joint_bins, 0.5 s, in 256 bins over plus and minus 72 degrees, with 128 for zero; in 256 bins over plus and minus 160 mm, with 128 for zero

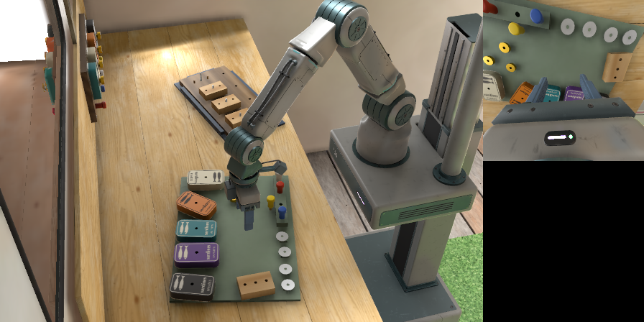R joints -20 28 5 103 -4 49 26, 529 202 109, 0 -1 -100, -3 100 -1, 64. Torso joints 488. Base. Camera 767 1180 1174, -17 -73 -66, -97 24 -1

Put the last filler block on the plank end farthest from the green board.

109 144 128 101 127 139 151 149 128 128 128 128
